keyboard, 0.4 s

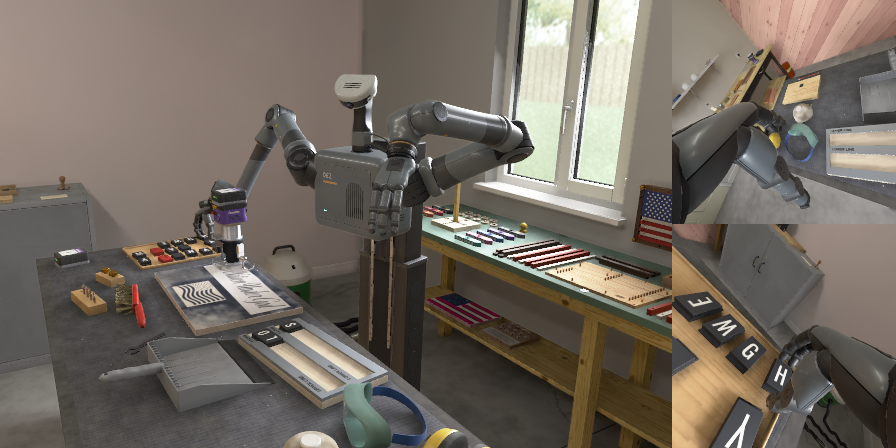R -516 645 2181, -2 100 2, -71 -3 71, 54, tips 17 11 123, 27 82 125, 6 82 125, -13 40 66. L 106 316 1173, 0 100 -1, 33 1 94, 96, tips 17 13 122, 29 -106 123, 6 -107 125, -18 -107 121. Base. Camera 674, 0 27 96, 100 -1 0

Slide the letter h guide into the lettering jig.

R> d1 f3
